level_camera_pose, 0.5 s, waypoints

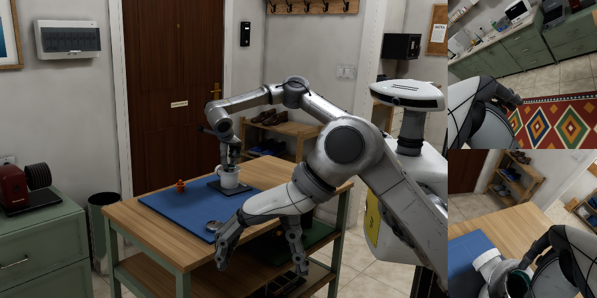R 30 537 1476, 0 100 0, 48 0 88, 28, tips 13 20 134, 19 80 135, 7 47 70, -10 45 62. L 69 355 533, 0 100 0, 98 0 -20, 104, tips 9 10 133, 25 -112 135, 7 -113 135, -11 -113 131. Camera 1511, 1 30 95, 100 -2 0
R508634619500600500548500588028t500500500i500500500m500500500r500500500 L517589383500600500598500480104t500500500i500500500m500500500r500500500

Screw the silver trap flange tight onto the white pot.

R508625618497600500543502590033t499496500i500505500m500500502r500500502
